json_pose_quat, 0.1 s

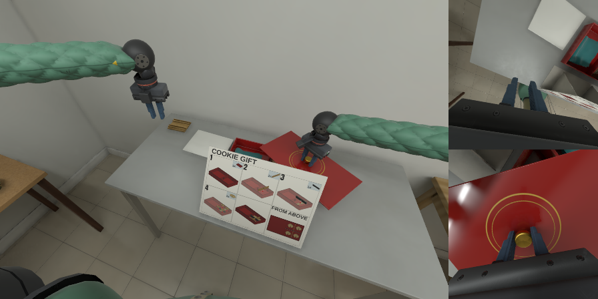R 725 -272 937, 0 -1 -100, 74 67 0, 31. L 675 345 1152, 0 0 -100, 1 -100 0, 24. Base. Head 9 46. Camera 143 12 1565, 68 10 -72, 15 -99 0
{"right": {"position": [0.725, -0.272, 0.937], "rotation": [0.001, 0.408, 0.913, -0.003], "gripper": 0.031}, "left": {"position": [0.675, 0.345, 1.152], "rotation": [0.002, 1.000, 0.004, 0.001], "gripper": 0.024}, "base": [0.000, 0.000, 0.000], "head": [0.149, 0.798]}

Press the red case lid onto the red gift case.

{"right": {"position": [0.742, -0.219, 0.937], "rotation": [0.000, 0.310, 0.951, -0.003], "gripper": 0.000}, "left": {"position": [0.676, 0.345, 1.152]}, "head": [0.148, 0.798]}
